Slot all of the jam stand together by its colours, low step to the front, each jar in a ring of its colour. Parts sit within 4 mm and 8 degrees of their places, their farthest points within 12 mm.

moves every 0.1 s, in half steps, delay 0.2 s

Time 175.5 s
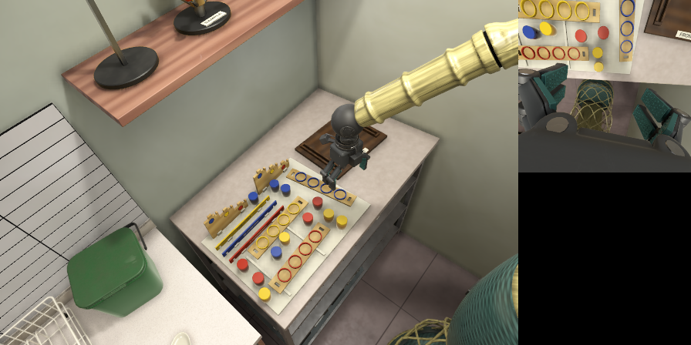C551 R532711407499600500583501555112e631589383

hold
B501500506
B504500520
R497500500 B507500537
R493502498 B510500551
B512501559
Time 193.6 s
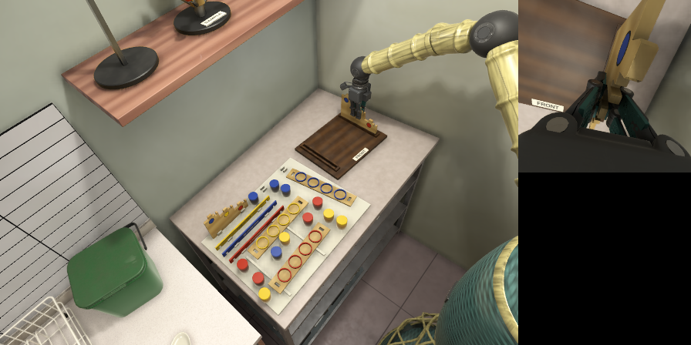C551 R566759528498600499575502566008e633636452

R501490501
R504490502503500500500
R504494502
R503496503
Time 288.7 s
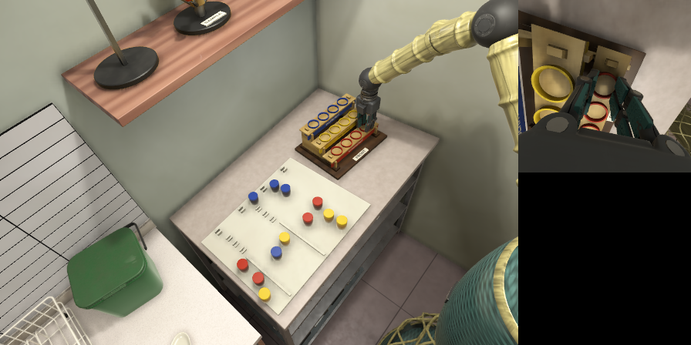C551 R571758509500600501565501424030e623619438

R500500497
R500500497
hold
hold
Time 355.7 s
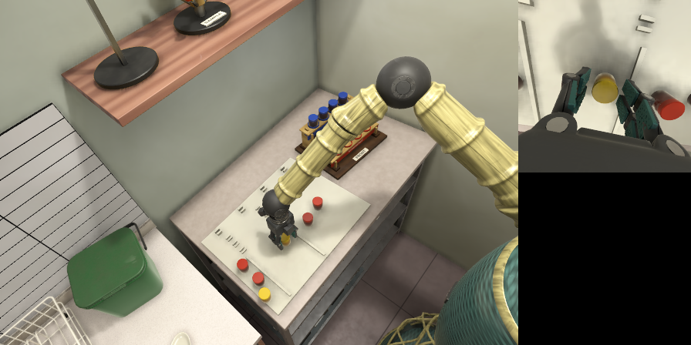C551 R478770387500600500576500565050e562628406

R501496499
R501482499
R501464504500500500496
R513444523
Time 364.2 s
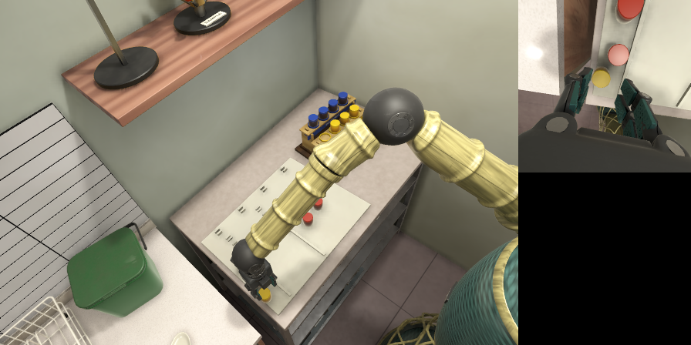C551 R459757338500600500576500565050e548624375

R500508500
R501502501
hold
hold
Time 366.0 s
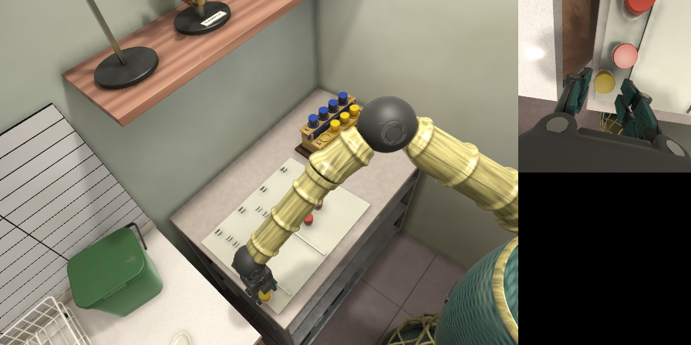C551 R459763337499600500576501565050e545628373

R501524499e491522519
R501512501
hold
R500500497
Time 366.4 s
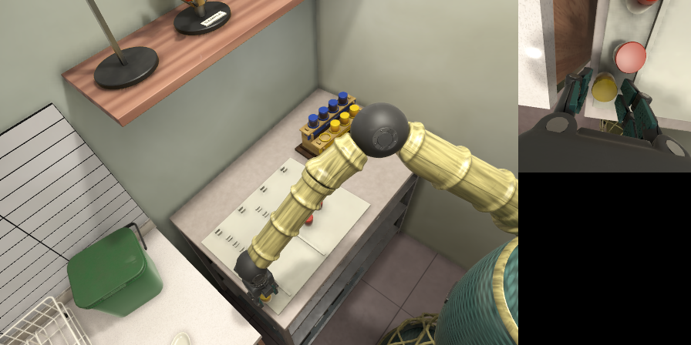C551 R459770337500600500576500565050e542632375

R499500499500498500483
hold
R501500501500500500500
hold
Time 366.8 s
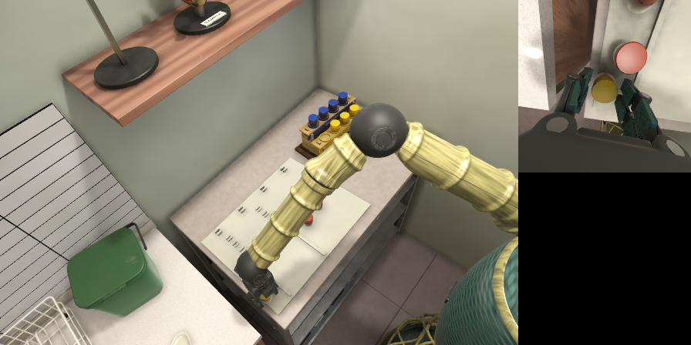C551 R459770337500600500576500565047e542633375

R500496500
R499484499500500500496
R501464501
R506436513
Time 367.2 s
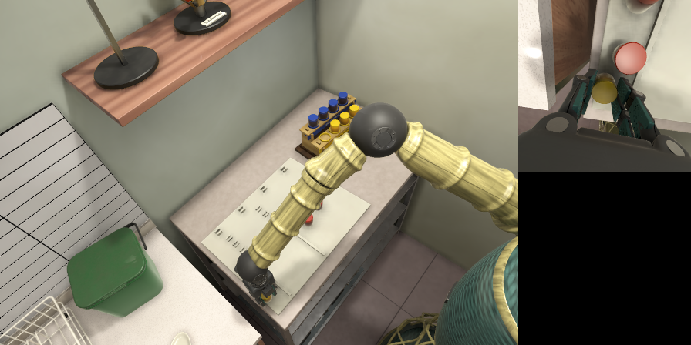C551 R459770337500600500576500565036e542633375

R513416529e545456529
R524418551e554456545
R532432568e558458553
R535446581e558466558
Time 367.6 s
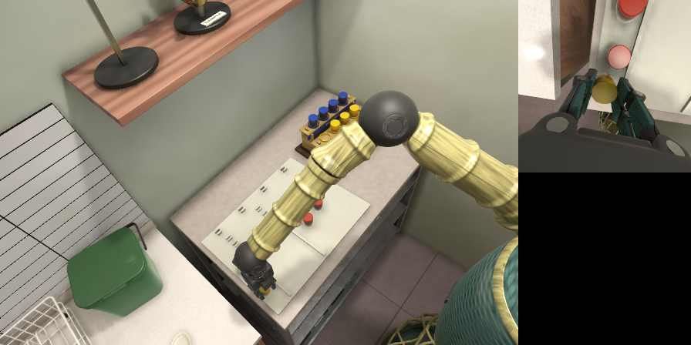C551 R460758340499600500576501565036e548625378

R539458588e556472560
R542470594e556478560
R542476594e557484557
R543484596e557488557
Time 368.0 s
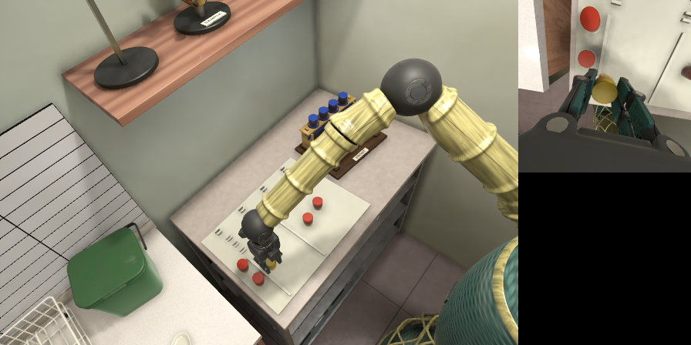C551 R468745357499600500576501565036e561617391

R543486596e555490555
R543488596e554494554
R543490596e555498552
R542490594e554500551
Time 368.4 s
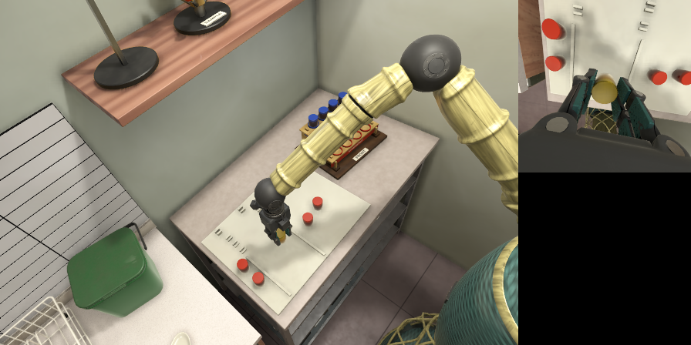C551 R477741379499600499576501566036e574614404

R543492596e554500548
R543490596e556502547
R543492596e557506545
R543490596e556508544
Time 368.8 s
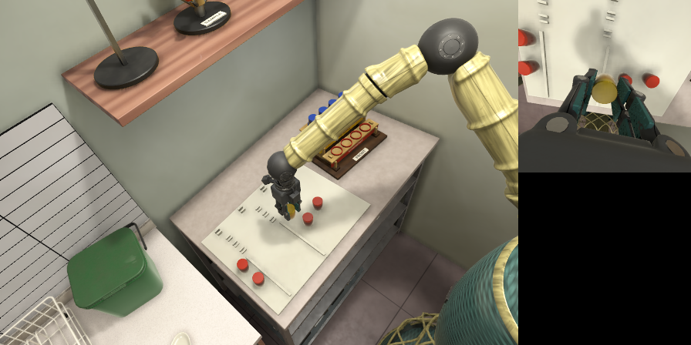C551 R487739400499600500576501565036e586614415

R543490596e554508542
R542490594e555510540
R542492594e553512538
R542490594e553514535
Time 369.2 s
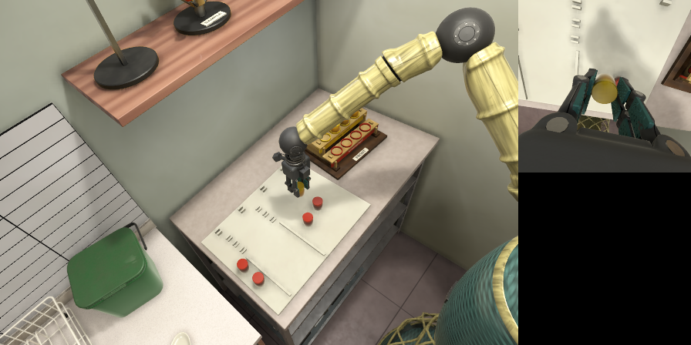C551 R496737421499600500576501566036e599616426

R543490596e552514534
R543490596e549516531
R543490596e547516531
R542490594e545518529
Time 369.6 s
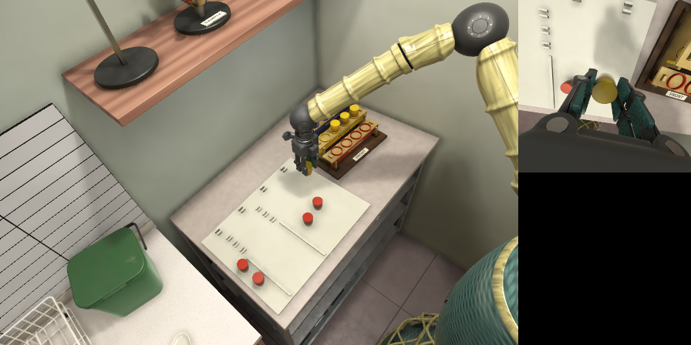C551 R505735443499600499576501566036e611619434

R542490594e543520526
R543492596501502499500e540522526
R543494596e538522525
R542500591e533524524
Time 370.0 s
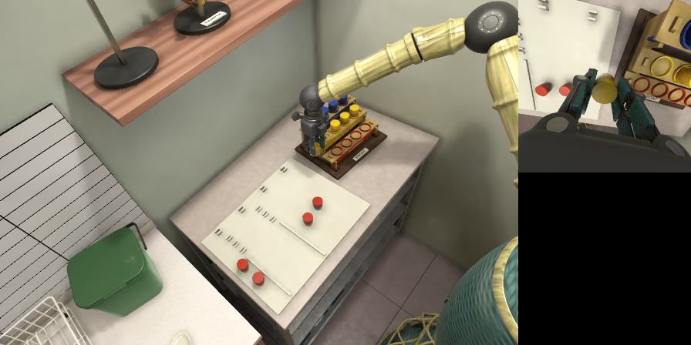C551 R515733464499600499575501566036e621624441

R539508586
R529518568
R520528546
R509530522
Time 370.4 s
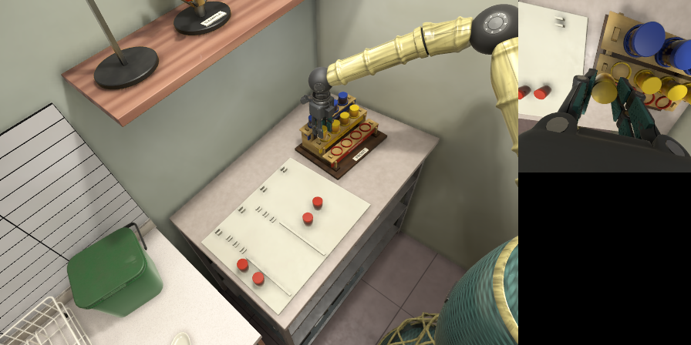C551 R524733485499600500576501565036e629629447

R503524506
R500512497
R500504497
hold
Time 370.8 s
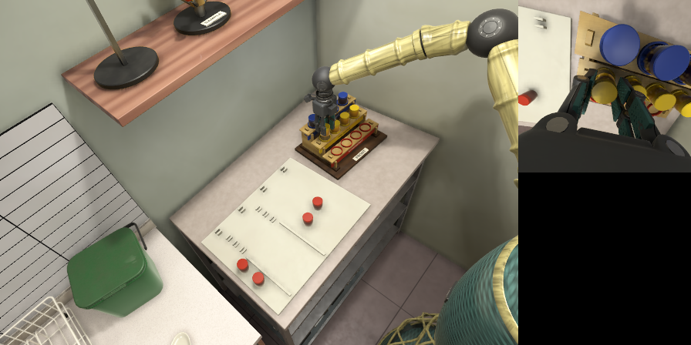C551 R527740492499600500576500565036e629633449

hold
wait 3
R499498496
hold
hold
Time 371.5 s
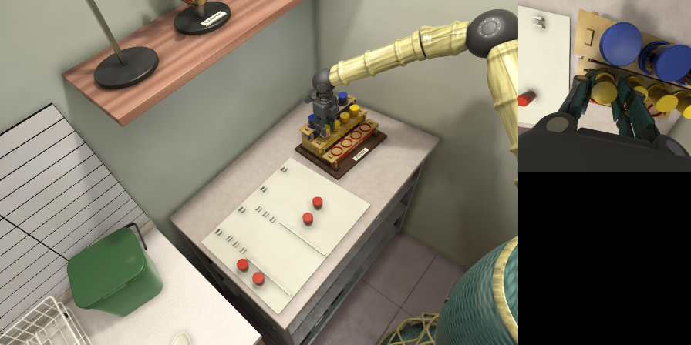C551 R527740491499600500576500565036e628633449

hold
R499502499
R497508497501500501500
R497514497e503510506
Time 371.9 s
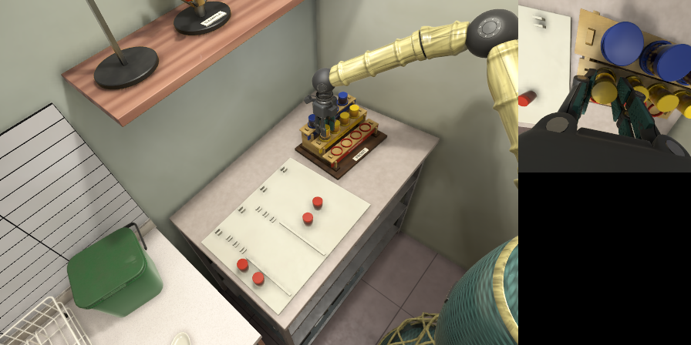C551 R526740491499600500576500565036e628633449

R500516497
R501516499
R500512500
R499506499
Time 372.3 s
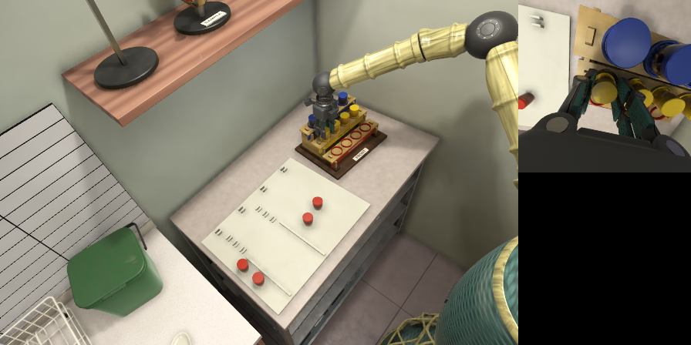C551 R526744491499600501576500565036e628635450

hold
hold
R500500497500500500510
hold
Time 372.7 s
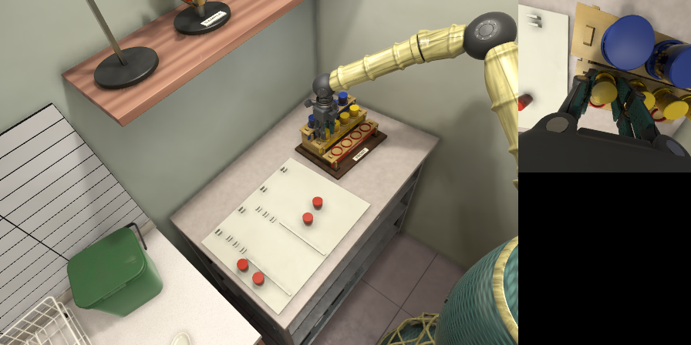C551 R526745491499600501576500565036e628635450

hold
R500498500
R500490500
R500476500
